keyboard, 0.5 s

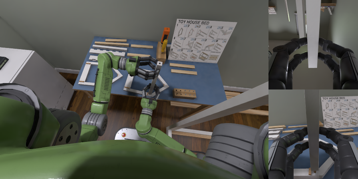R 111 595 308, 24 -1 97, 97 1 -24, 14, tips 18 -14 146, 18 16 146, -18 16 145, -18 -14 145. L 108 422 312, 98 1 -21, 21 -2 98, 14, tips 19 14 145, 18 -16 146, -18 -16 146, -18 15 145. Base. Camera 736, 0 90 44, 100 0 0

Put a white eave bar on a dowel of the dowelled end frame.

R> a1 f8 x14 L> f9 x14 index 0 0 -1 middle 0 0 -1 ring 0 0 1
